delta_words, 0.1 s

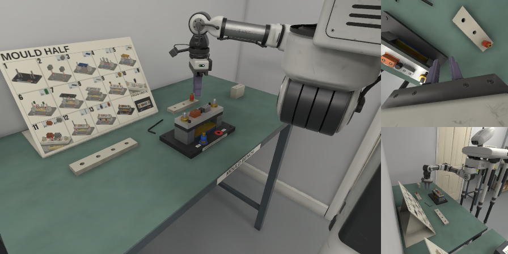R 34 307 779, 0 100 -1, -16 1 99, 24. Base. Camera 418, 2 51 86, 100 -4 0

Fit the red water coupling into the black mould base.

R left 5 down 8 away 50 ccw 19 B500500500
